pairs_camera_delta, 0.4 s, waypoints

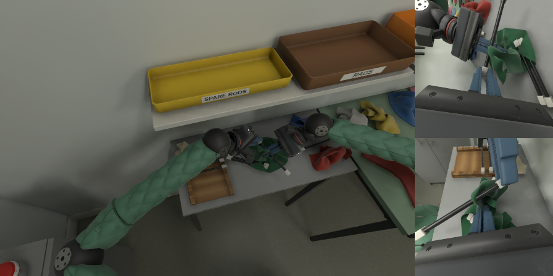R 229 60 767, -73 49 48, -35 -87 36, 2. L 187 9 729, 77 -2 64, -49 63 61, 11. Base. Camera 748, -3 -52 -85

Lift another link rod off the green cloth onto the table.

R: position x=+4 y=+0 z=+8 rotation rx=+0.2 ry=+1.5 rz=-0.4 grip=-1 | L: position x=+2 y=-1 z=-5 rotation rx=-0.6 ry=+1.7 rz=-0.6 grip=-6 | base forward=+0 left=+0 turn_left=+0.0
